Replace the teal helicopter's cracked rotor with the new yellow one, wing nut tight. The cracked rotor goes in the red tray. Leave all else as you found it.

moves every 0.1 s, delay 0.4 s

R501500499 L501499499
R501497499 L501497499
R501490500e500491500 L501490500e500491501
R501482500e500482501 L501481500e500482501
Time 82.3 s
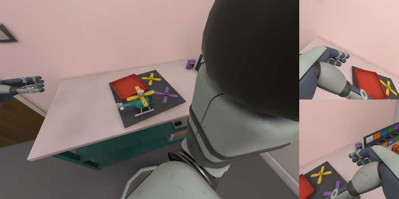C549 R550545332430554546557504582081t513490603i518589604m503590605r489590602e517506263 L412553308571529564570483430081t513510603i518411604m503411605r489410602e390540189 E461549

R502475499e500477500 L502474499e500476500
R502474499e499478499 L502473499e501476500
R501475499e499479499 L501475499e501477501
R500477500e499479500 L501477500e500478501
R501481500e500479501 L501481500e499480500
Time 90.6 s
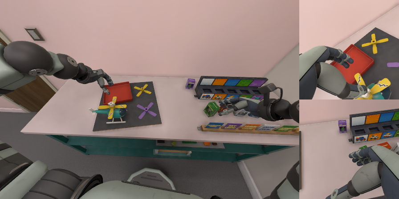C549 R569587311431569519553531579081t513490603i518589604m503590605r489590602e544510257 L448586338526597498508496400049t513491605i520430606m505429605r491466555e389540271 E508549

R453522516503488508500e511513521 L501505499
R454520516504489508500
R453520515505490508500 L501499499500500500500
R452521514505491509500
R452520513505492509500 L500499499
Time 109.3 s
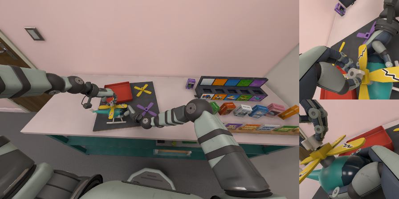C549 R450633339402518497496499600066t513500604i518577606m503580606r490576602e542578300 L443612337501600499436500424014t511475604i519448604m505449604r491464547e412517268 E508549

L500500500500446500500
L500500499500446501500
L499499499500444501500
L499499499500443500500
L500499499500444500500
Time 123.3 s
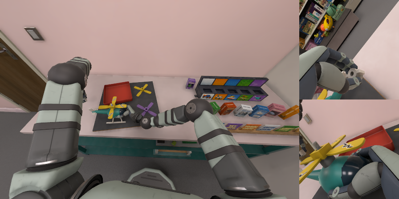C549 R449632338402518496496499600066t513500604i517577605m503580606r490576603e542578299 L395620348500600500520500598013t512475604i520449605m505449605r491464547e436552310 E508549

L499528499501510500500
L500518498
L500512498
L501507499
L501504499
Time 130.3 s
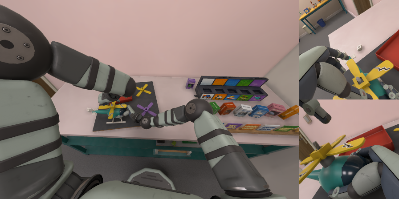C549 R449633338402518496496499600066t513501604i518577606m503580605r490576603e541578300 L442608337498594533600500506059t513509604i514412604m505463570r491466555e451516282 E508549

L499512498t500493501i500512501
L499517498t500490501i500512500
L500517499t500489500i500510500
L501514499t500489500i500510500
L500510498t500489500i500510500
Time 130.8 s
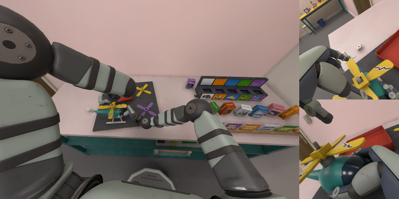C549 R449633338402518496496499600066t513501604i518577606m503580605r490576603e541578300 L442610336498594533600500506054t513508604i513420605m505463562r491466555e451517283 E508549

L500505499t500489500i500511500
Lt500489500i500511500
Lt500491500i500511500
Lt499491500i500511500
Lt500490500i500505500
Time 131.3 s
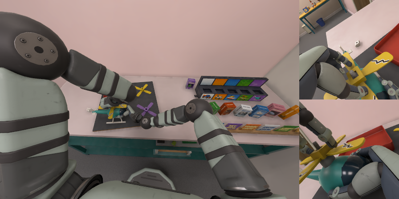C549 R449633338402518496496499600066t513501604i518577606m503580605r490576603e541578300 L442616336498594533600500506031t513492605i513435605m505463562r491466555e452520287 E508549

Li500499500
Lt500495499i501508498r500500499
Lt500490497i502516495m500500497r500500497
L500499499t501486495i503521492
L501496499t501484495i503518493
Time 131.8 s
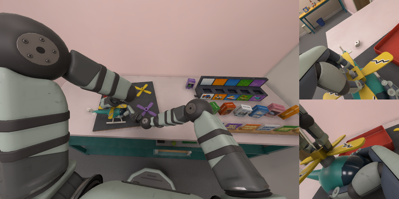C549 R449633338402518496496499600066t513500604i518577606m503580605r490576603e541578300 L442617337498594533600500506015t513481605i513444606m505464562r491466555e452520287 E508549

L501492498t501484496i503517495m500500497r500500498
L501489498t501489498i502511497r500500498
L501487499t500491499i501510498m500500497r500500498
L501485499m500500497r500500498
L501484499r500499498
L501484499t501490498m500500498r500499498
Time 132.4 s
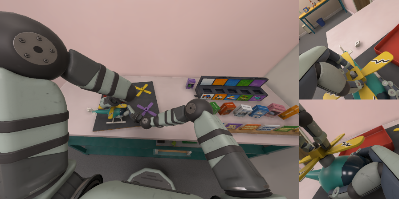C549 R449633338402518496496499600066t513500604i518577606m503580605r490576603e541578300 L442615336498594533600500506014t513481604i513447606m505463558r491466552e452519286 E508549

Rt502530498i498482500m501490500r500496500 L501487499
L500490499
L500494499
hold
hold
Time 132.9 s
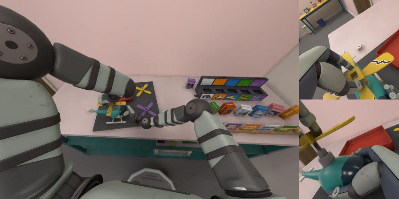C549 R449633338402518496496499600066t513500604i518577606m503580605r490576603e541578300 L442608336498594533600500506015t513482605i513447606m505463555r491465549e451515281 E508549

L501498499
L500494503
L499489510
L496489522
L494491534
L492498544
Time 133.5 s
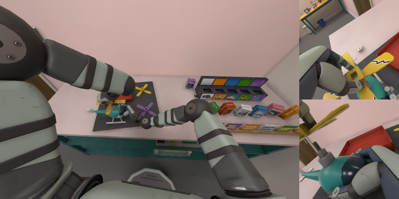C549 R449633338402518496496499600066t513500604i517577606m504580605r489576603e541578300 L442606336498594533600500506015t513482605i513447606m505463554r491465548e451515280 E508549

L492504549t501489498m500499499r500499499
L491511551t501488497i502512496
L491516551t501486497i502514496
L491522548t502484496i503516494
L493528544t502482496i503517494
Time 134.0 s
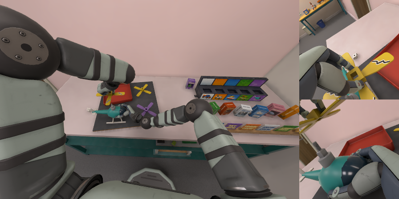C549 R449633338402518496496499600066t513500604i517577606m504580605r489576603e541578300 L439602353498594533600500506015t513482605i513447606m505463554r491465548e453521288 E508549

L493535539t502481495i503518493m500500499
L494541533
L495546526
L497547518501499501500
L499541510
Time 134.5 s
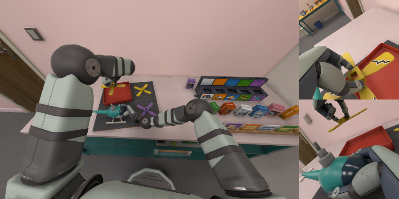C549 R449633338402518496496499600066t513500604i517577606m504580605r489576603e541578300 L434613378498594533600500506015t513482605i513447606m505462553r491464547e458541304 E508549

L500533503
L500522500t501484496i502515495r500500499
L500514498t501489498i502510497
L501508498t501491498i502509497
L501504498t501490498m500500501
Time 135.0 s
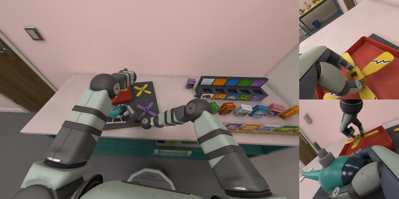C549 R449632338402518496496499600066t513500604i517577606m504580605r489576603e541578299 L432634389496594533600502506015t513482605i513448606m505462552r491464547e460562312 E508549

Lr500500501
hold
L500499498
hold
hold
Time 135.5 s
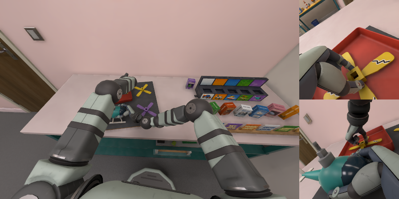C549 R449633338402518496496499600066t513500604i517577606m504580605r489576603e541578299 L432642389496594533600502506015t513482605i513447606m505462553r491464546e460568313 E508549

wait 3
Rm499491499r502496500
hold
hold
L501500498t500495499i500505499
Lt499500500i500501500
L501500498t500501500i500499500
L500499498
Lt500501500i500499500
Lt500501500i500499500
Lt500505500i500495500
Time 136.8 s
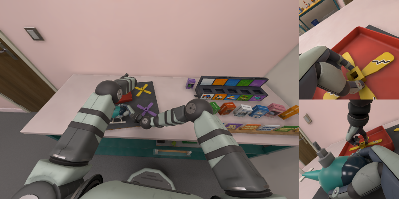C549 R449632338402518496496499600066t513500604i517577606m503580605r490576603e541578299 L432642389496594533600502506017t513483605i513446606m505462553r491464547e460568313 E508549

L500496498t500507500i500489500m500501504r500501504
L500490498t500508500i500488500m500501506r500502505
L502483499t500505500m500501506r500502506
L511477500t500501500m500500505r500501504
L522475502499501500500t500499500r500500503
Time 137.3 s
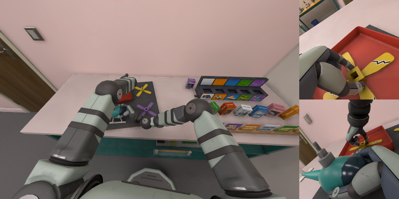C549 R449632338402518496496499600066t513500604i517577606m503580605r490576603e541578299 L432642389496594533600502506020t513485605i513443606m505462553r491464547e460568313 E508549

L533479506499503501500t500498500m500500502
L540486507499508503500
L536493506498518508500
L527495504497527513500
L522496503496531515500
